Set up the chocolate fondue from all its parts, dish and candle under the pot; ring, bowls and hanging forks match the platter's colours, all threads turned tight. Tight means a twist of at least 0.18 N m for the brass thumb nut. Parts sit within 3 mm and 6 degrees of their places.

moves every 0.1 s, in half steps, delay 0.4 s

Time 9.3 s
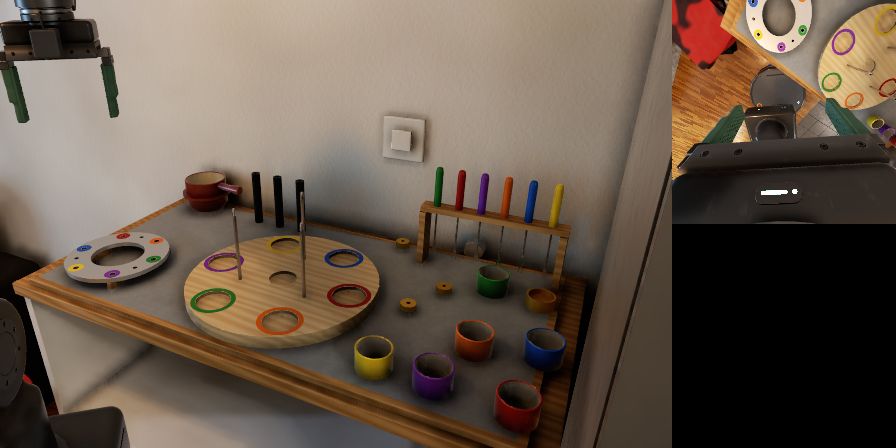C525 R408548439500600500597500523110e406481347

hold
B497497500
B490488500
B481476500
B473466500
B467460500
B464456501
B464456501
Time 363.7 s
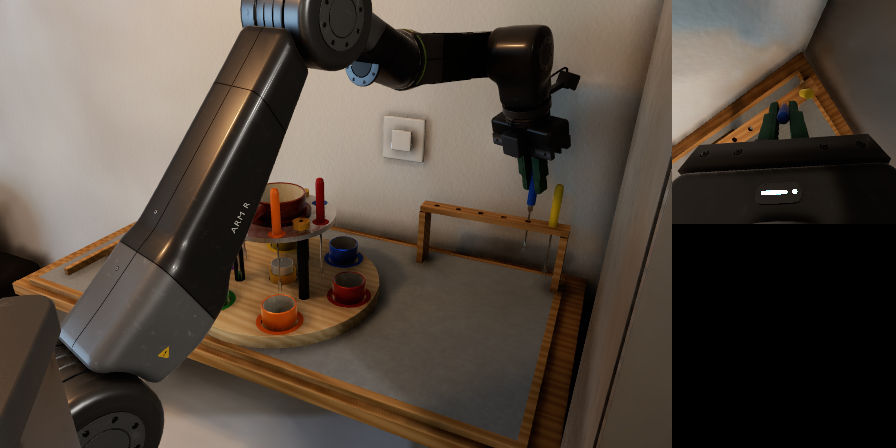C525 R587580457529594519554500416013e496511391

R439470503
R411484503
R396488504
R394490503
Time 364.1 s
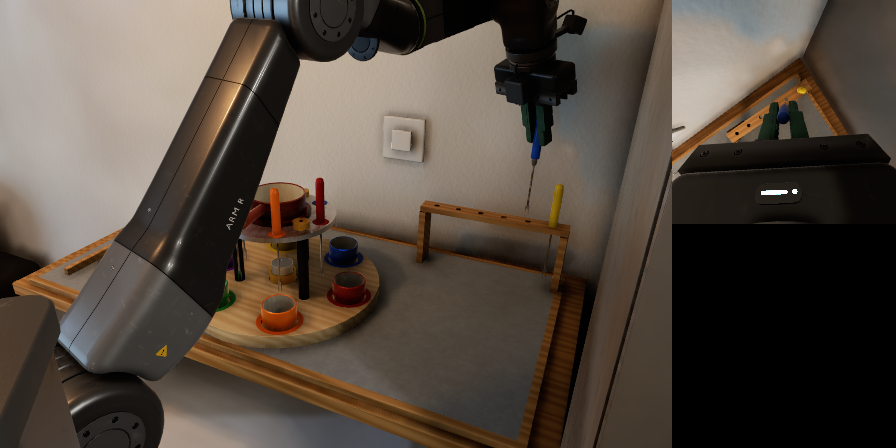C525 R584562457528594519554500416013e494508390

R394490503
R394490505
R394488505
R394488503
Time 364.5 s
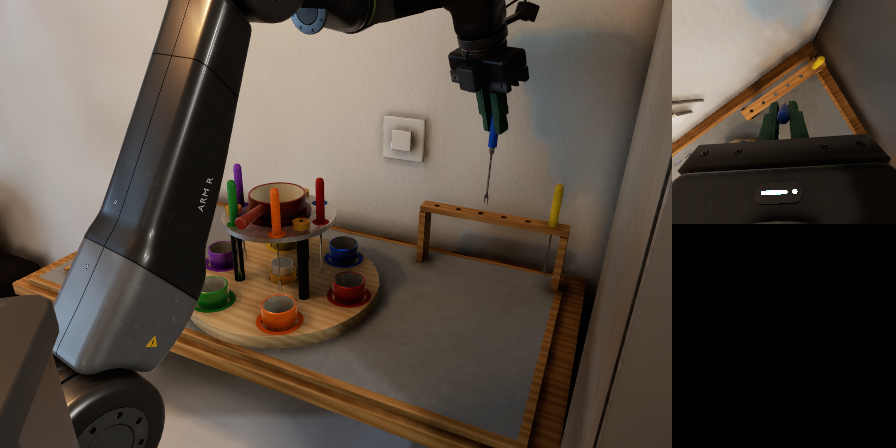C525 R562558458529594519554500416013e478497383

R396488502
R396490504
R394490505
R394488503
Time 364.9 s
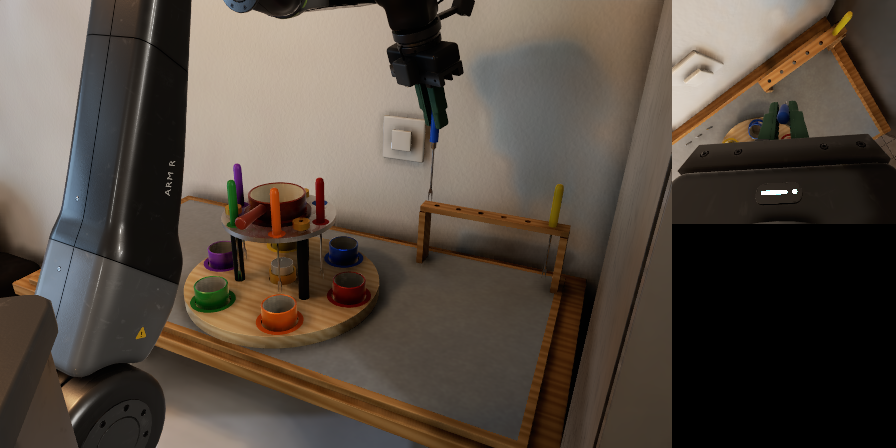C525 R541556459529594519554500416013e468491377

R394488503
R403492504
R424504504
R449516501
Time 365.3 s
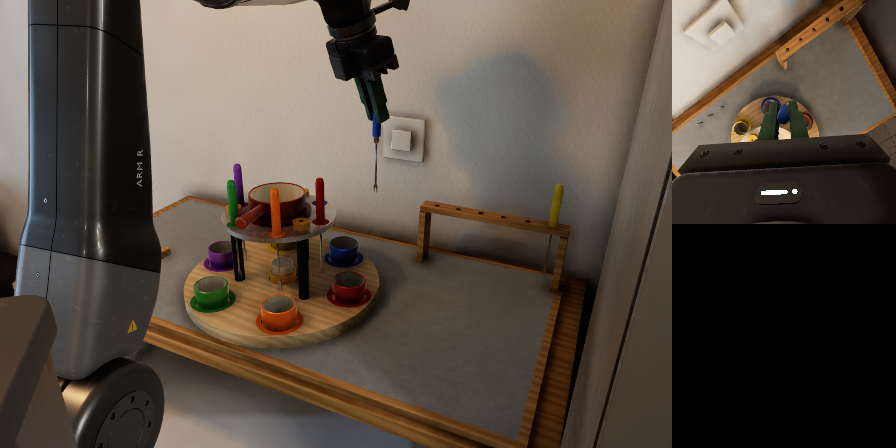C525 R515554461529594519554500416013e456486369

R476522499
R493520498
R499518498
R501514497
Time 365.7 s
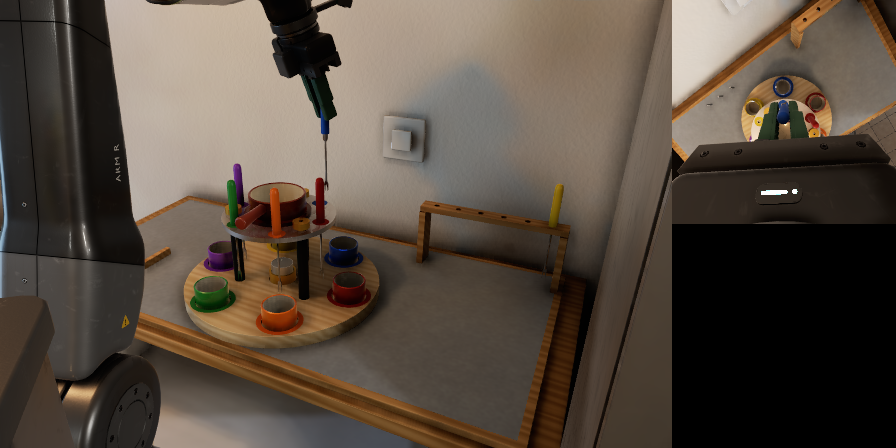C525 R499554462529594519554500416013e451485365

R501508497
R499502498
hold
hold
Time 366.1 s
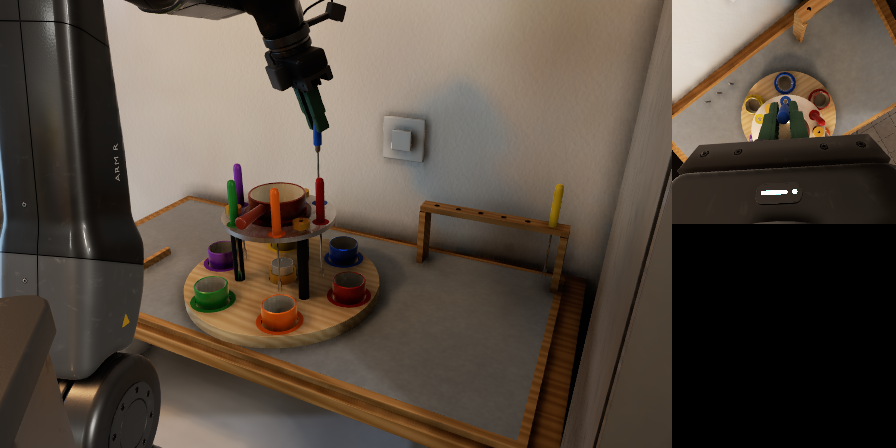C525 R497559462528594519554500416013e450485366

R499514498
R499532498
R500558500
R499578498
R499582498
